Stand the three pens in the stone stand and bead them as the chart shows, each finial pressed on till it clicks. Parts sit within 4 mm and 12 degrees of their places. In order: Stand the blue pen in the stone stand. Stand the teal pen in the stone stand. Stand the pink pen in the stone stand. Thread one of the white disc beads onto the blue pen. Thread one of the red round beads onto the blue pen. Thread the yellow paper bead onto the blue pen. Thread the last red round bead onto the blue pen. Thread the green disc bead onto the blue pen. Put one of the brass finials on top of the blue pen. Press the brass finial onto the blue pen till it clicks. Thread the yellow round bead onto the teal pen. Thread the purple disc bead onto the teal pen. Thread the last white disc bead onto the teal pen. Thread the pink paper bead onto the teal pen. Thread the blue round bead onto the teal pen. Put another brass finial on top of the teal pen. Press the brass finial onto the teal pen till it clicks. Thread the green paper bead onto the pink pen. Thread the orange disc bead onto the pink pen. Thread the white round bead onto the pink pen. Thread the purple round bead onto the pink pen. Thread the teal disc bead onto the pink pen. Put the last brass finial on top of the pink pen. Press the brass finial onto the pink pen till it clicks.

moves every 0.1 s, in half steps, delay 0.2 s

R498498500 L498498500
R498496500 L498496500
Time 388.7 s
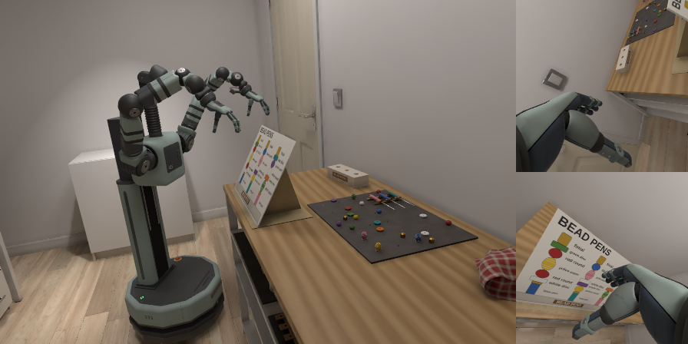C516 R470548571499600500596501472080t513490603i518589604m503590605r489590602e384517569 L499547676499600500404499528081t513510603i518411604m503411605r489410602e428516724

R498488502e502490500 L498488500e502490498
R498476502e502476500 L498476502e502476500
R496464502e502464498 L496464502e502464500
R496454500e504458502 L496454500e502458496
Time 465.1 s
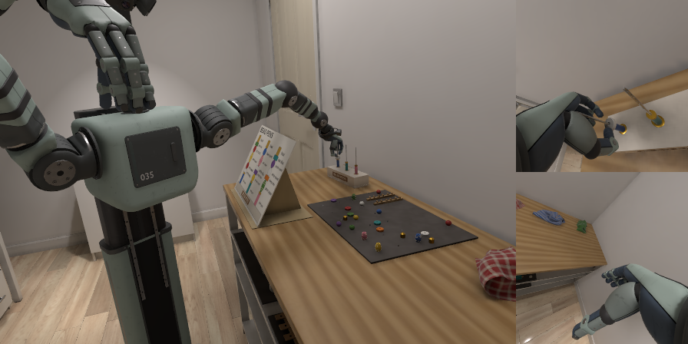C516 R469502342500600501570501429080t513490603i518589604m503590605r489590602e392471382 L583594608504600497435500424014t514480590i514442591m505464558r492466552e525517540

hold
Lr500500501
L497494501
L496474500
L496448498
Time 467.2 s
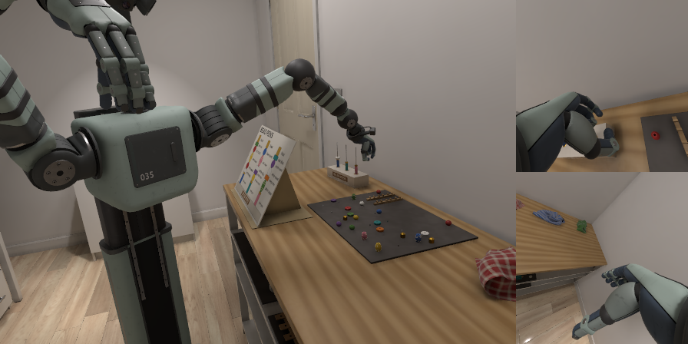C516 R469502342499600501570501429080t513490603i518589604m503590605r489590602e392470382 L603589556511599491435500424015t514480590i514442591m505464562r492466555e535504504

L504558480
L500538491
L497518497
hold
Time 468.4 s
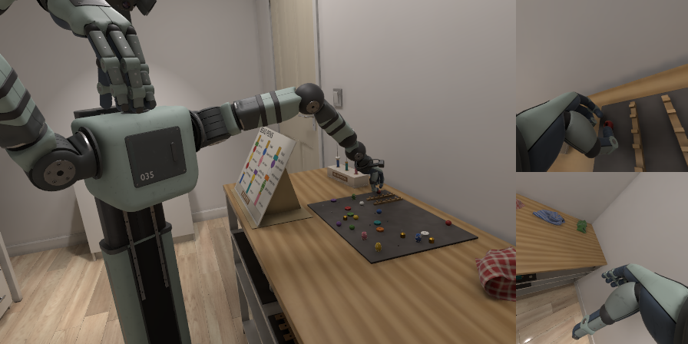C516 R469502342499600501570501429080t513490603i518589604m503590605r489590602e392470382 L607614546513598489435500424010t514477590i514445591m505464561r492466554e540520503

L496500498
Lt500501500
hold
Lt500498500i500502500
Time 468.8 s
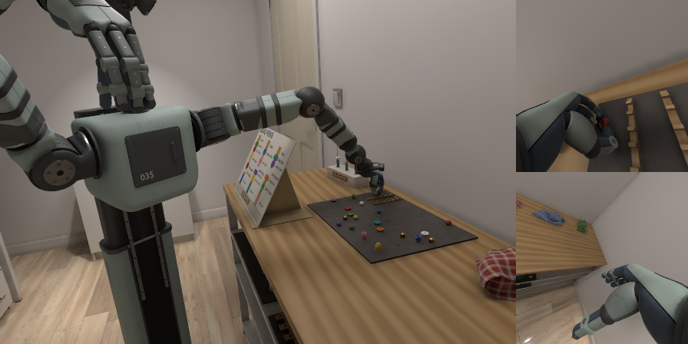C516 R469502342500600501570501429080t513490603i518589604m503590605r489590602e392470382 L607616546513598489435500424011t514477591i514444592m505464562r492466555e540522503

Lt500495500i500505500
Li500505500
Li501505500
Li501506500
Lt500501499i500502499
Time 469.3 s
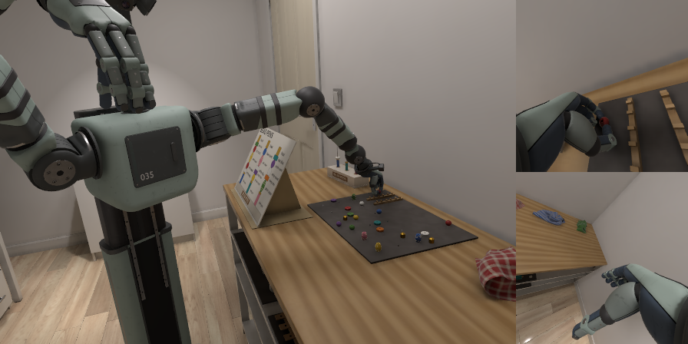C516 R469502342500600501570501429080t513490603i518589604m503590605r489590602e392470382 L607616546513598489435500424005t514473591i515448592m505464562r492466555e540522503

Lt501499498i501503497m500500498r500500498
Lt501498498m500500497
Lt501495498i501504498r500500497
Lm500500497
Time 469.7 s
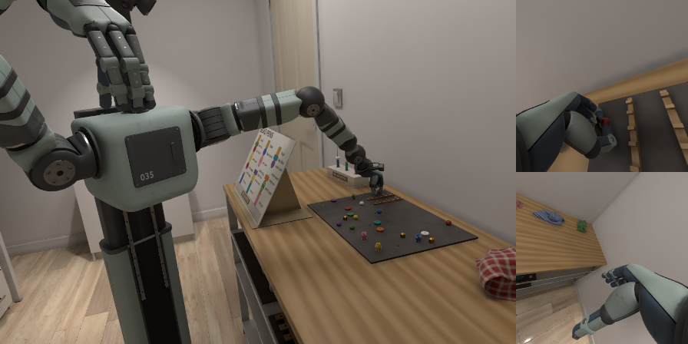C516 R469502342500600501570501429080t513490603i518589604m503590605r489590602e392470382 L607616546513598489435500424005t514475590i515450591m506464561r492466554e540522503

L497498501r500500498
Li500504499m500500497r500500498
Lr500500498
L498496499
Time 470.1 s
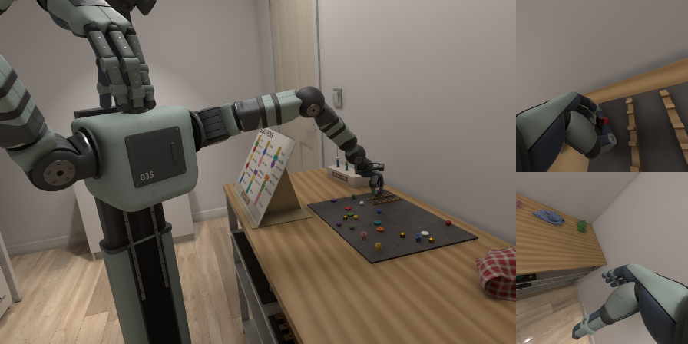C516 R469502342500600501570501429080t513490603i518589604m503590605r489590602e392470382 L607616546513598489435500424004t515474590i516450591m506464558r492466551e540522503

L498490499m500499498r500499498
L497480501
L497462501e497478488
L496442505
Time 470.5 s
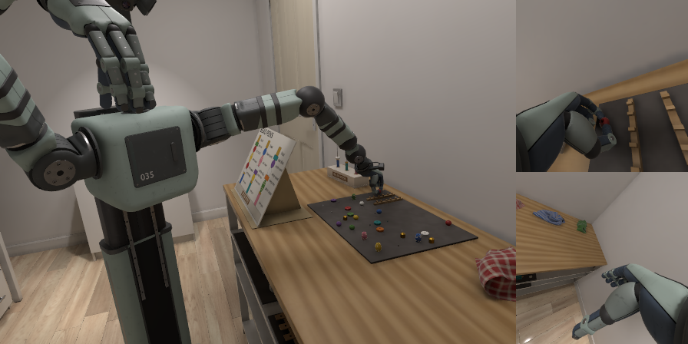C516 R469502342499600501570501429080t513490603i518589604m503590605r489590602e392470382 L607615546513598489435500424004t515474590i515450592m506463555r492466549e540522503

L489422519
L482410536
L476404550
L474404559
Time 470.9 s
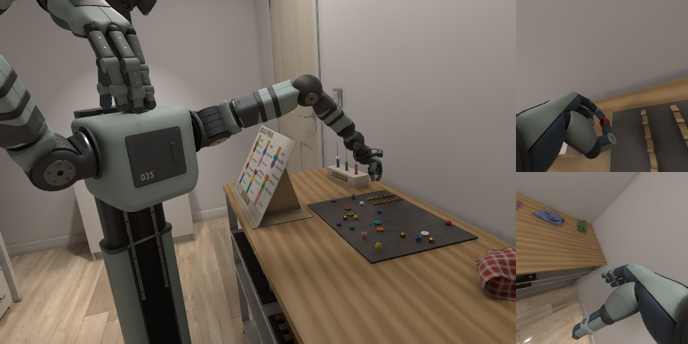C516 R469502342499600501570501429080t513490603i518589604m503590605r489590602e392470382 L605600550513598489435500424004t515474590i515450592m506463554r492465548e537510503

L471408566
L468416571
L463432584
L461450594
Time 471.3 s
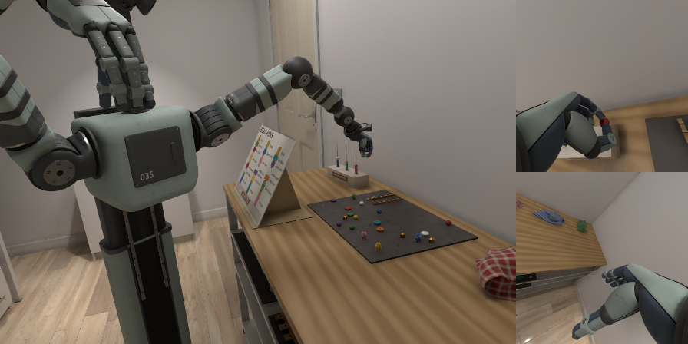C516 R469502342500600501570501429080t513490603i518589604m503590605r489590602e392470382 L600583562513598488435500424004t515474590i515450592m506463554r492465548e533501507

L457470601
L456486603
L456494605
L454496604503500499500
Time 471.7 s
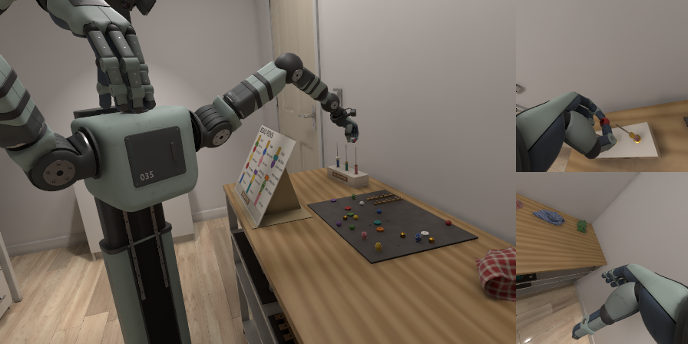C516 R469502342500600501570501429080t513490603i518589604m503590605r489590602e392470382 L592574583513598488435499424004t515474590i515450592m506463554r492465548e528497520

L457496597e481542568
L463498584e486554562
L474510554e492548542
L485518528e498536523
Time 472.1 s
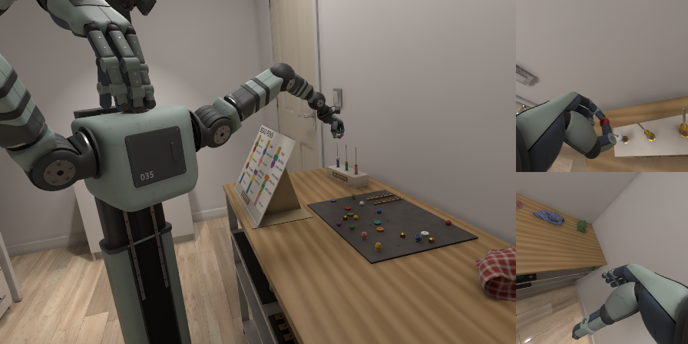C516 R468502342500600501570501429080t513490603i518589604m503590605r489590602e392471382 L583573604513599489435500424004t515474590i515450592m506463554r492465548e523503536

L493510510e501520512
hold
hold
L496498500
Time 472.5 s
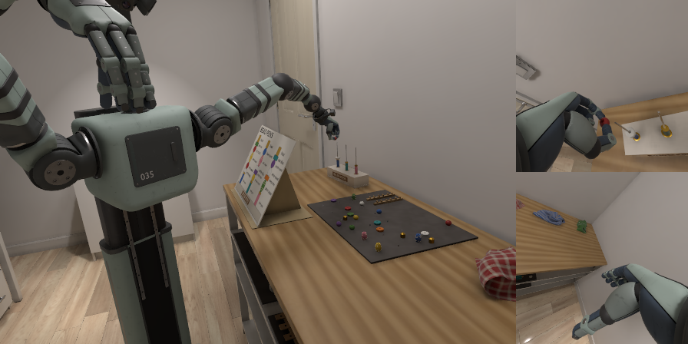C516 R469502342499600501570501429080t513490603i518589604m503590605r489590602e392470382 L581576610513599489435500424004t515474590i515450592m506463554r492465548e522511542

hold
L502500496501500498500
L507502490504500495500
L506504487507500494500
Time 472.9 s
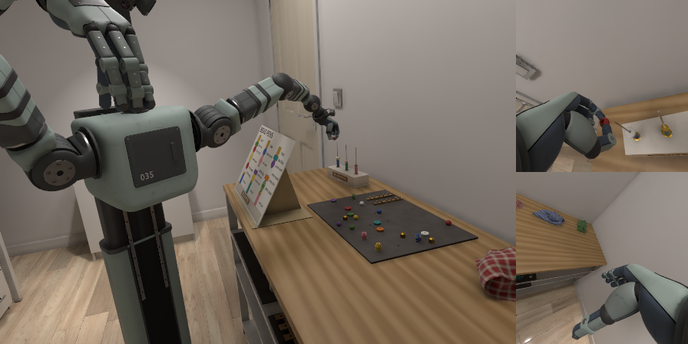C516 R468502342500600501570501429080t513490603i518589604m503590605r489590602e392471382 L581576610514599489435501424004t515474590i515450592m506463554r492465548e522511541

L502506490506500496500
L500506496
L498506499
L497508501
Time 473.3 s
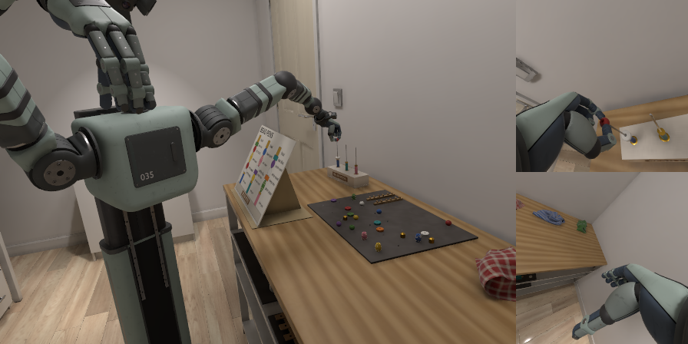C516 R469502342499600501570501429080t513490603i518589604m503590605r489590602e392471382 L583578608516598493435506424004t515474590i515450592m506463554r492465548e525510538

L497508501
L497516501
L497528501
L497534501
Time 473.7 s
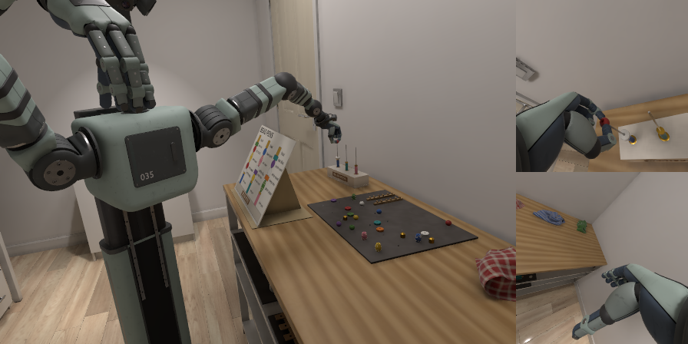C516 R469502342500600501570501429080t513490603i518589604m503590605r489590602e392471382 L583581608516598493435505424004t515474590i515450592m506463554r492465548e525511538

L497536501
L499534502
L497534503
L497530501
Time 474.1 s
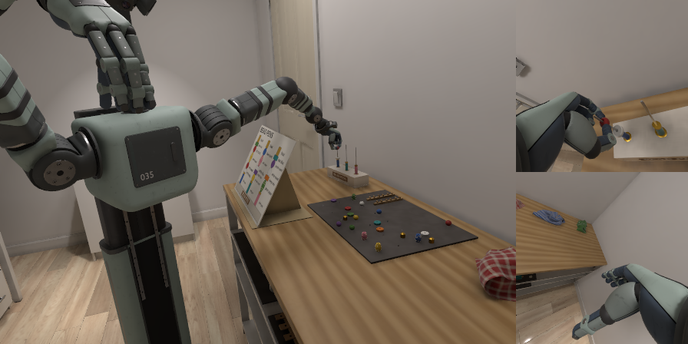C516 R469502342500600501570501429080t513490603i518589604m503590605r489590602e392471382 L583589608516598493435505424004t515474590i515450592m506463554r492465548e525515540

L497524501
L497512501
hold
hold
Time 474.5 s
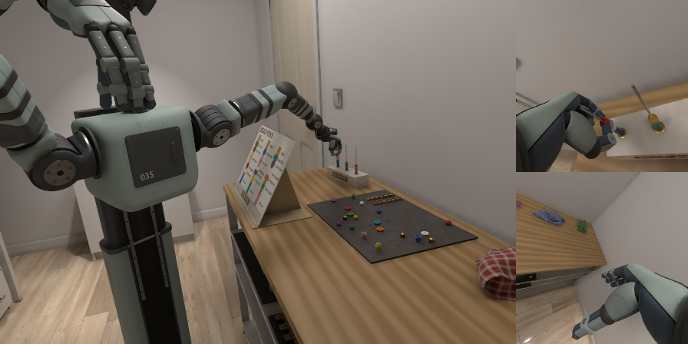C516 R469502342500600501570501429080t513490603i518589604m503590605r489590602e392471382 L583594609516598493435505424004t515474590i515450592m506463554r492465548e525518541

Lt500498499i501503498r500499500
Lt500499500i500501500
Lt500501500i500499500r500501500
Lr500501500
Lt500501500i500499500
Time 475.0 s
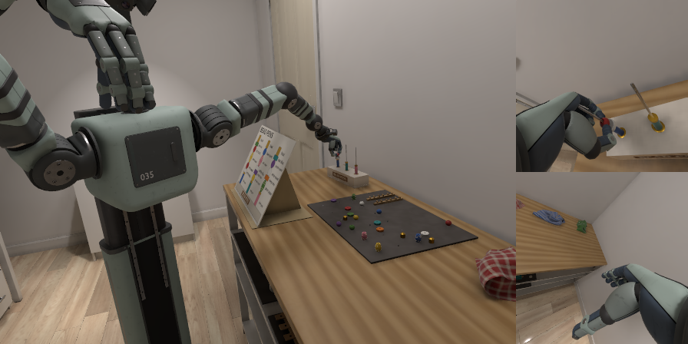C516 R469502342500600501570501429080t513490603i518589604m503590605r489590602e392471382 L583594609516598493435505424006t515474590i515450592m506463554r492465548e525519541

Lt500501500i500499500
Lt500504500i500497499
Li500496500
Lt500502500i499496500m500501503r500500502
Lm500500505r500501504
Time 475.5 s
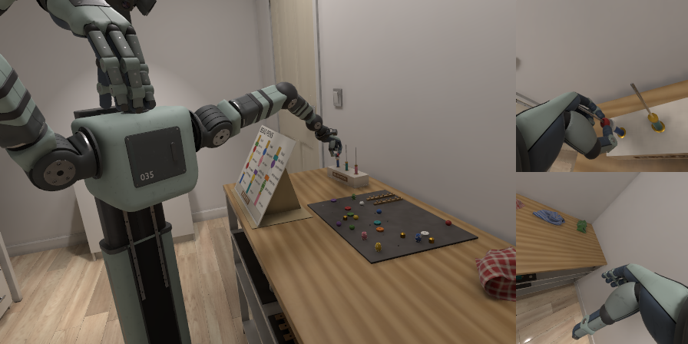C516 R469502342500600501570501429080t513490603i518589604m503590605r489590602e392471382 L583594609516598493435505424010t515477590i515447592m506463554r492466548e525519541

Lt500499500m500501506r500501505
Lr500500504
L498494499m500500503r500500503
L496474498
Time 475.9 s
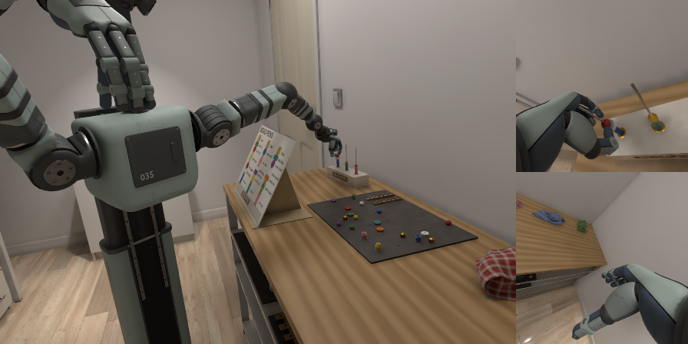C516 R469502342500600501570501429080t513490603i518589604m503590605r489590602e392471382 L583594609516598493435505424012t514478590i514444592m506463559r492467552e525519541

L496450498
L498424499
L496412494
L494428464
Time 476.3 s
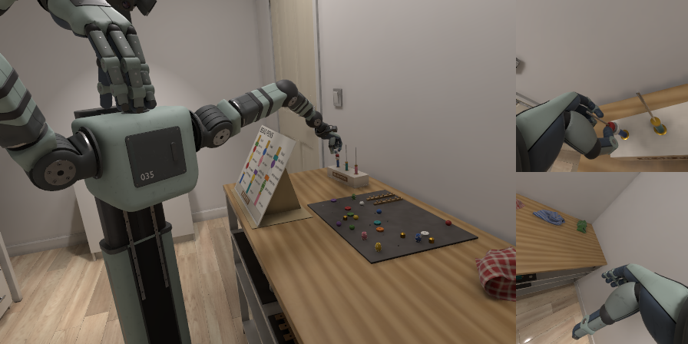C516 R469502342499600500570501429080t513490603i518589604m503590605r489590602e392471382 L583589609516598493435506424011t514478590i514444592m506463562r492467555e525516540

L493454431
L494478405498500499500
L491494391
L490502389497500501500
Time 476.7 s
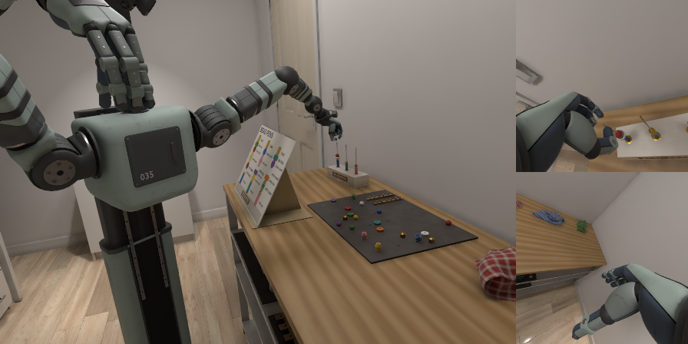C516 R468502342500600500570501429080t513490603i518589604m503590605r489590602e392471382 L582575602517598493435506424011t514478590i514444592m506463562r492467555e527504531

L490502389e511472402
L488504390497500501500e506480402
L488508390
L487514391497500501500
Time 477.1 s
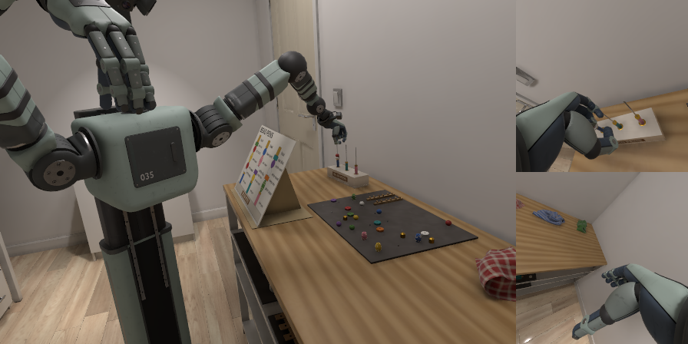C516 R469502342499600501570501429080t513490603i518589604m503590605r489590602e392470382 L581574578517598492435505424011t514478590i514444592m506463562r492467555e530496509

L487518391
L486520393498500499500
L486522393
L486524393497500501500
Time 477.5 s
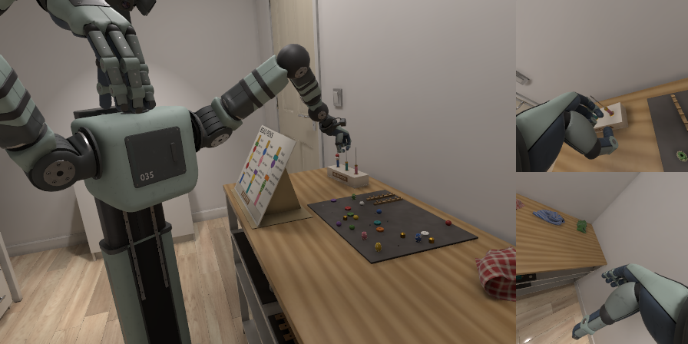C516 R469502342499600500570501429080t513490603i518589604m503590605r489590602e392470382 L579577554516598491435504424011t514478590i514444592m506463562r492467555e529493489

L486526393497500501500e476514411
L486526393497500501500e470518410
L486526393497500501500e464520414
L485526391e456520417
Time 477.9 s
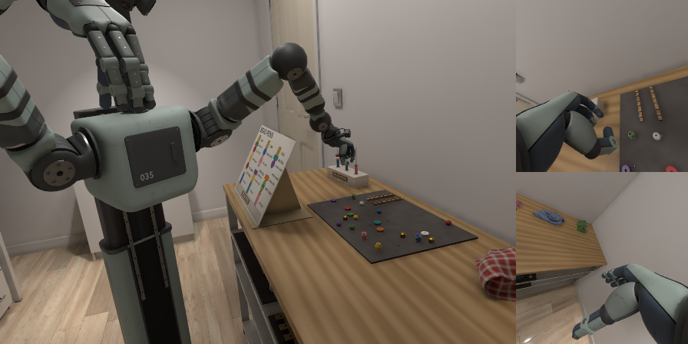C516 R469502342499600500570501429080t513490603i518589604m503590605r489590602e392470382 L577582531517598490435503424011t514478590i514444592m506463562r492467555e524494470

L484526392497500501500e452522422
L485524395e447524426
L485524395497500501500e444526434
L486526393e447514448
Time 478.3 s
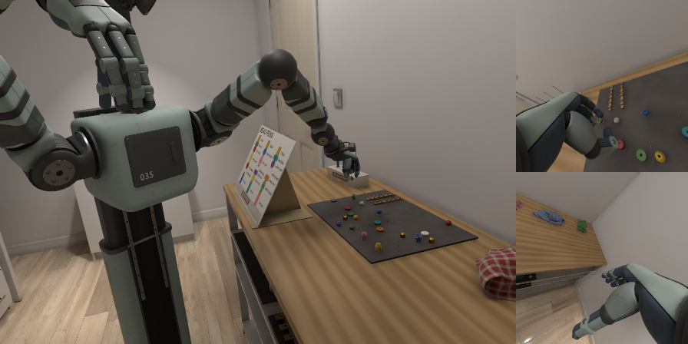C516 R469502342500600501570501429080t513490603i518589604m503590605r489590602e392470382 L574588507517598489435502424011t514478590i514444592m506463562r492467555e515498452

L486528393498500499500e458496471
L488526394e472484490
L487526396497500501500e481486498
L487526396e491490500
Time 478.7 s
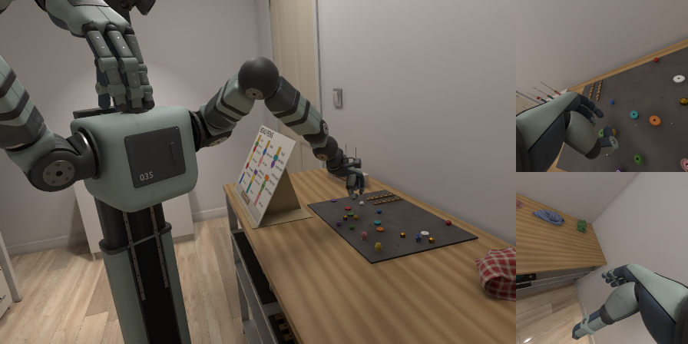C516 R468502341500600501570501429080t513490603i518589604m503590605r489590602e392470382 L572594484517598488435502424011t514478590i514444592m506463562r492467555e504500442

L489526397498502499500e503498503
L493530407e517508505
L497536422498500499500e522526499
L502536451
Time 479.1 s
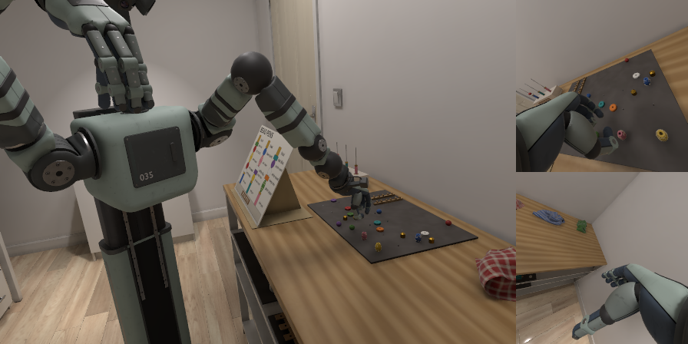C516 R468502341500600501570501429080t513490603i518589604m503590605r489590602e392470382 L569599461517598487435501424011t514478590i514444592m506463562r492467555e502498442

L503530477
L502516495
L499504502
L499500502
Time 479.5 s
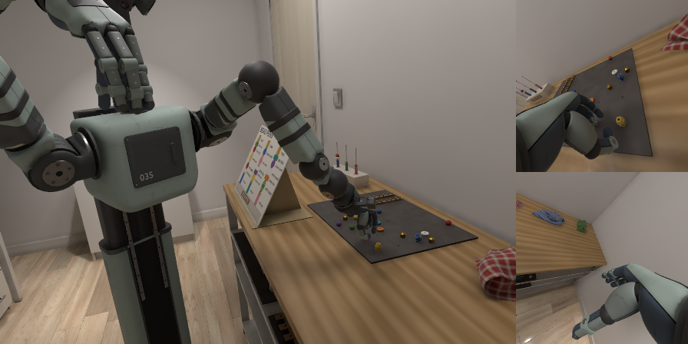C516 R468502341500600501570501429080t513490603i518589604m503590605r489590602e392470382 L570607449517598486435501424011t514478590i514444592m506463562r492467555e505503441

hold
L502500501
L507508499
L515518496
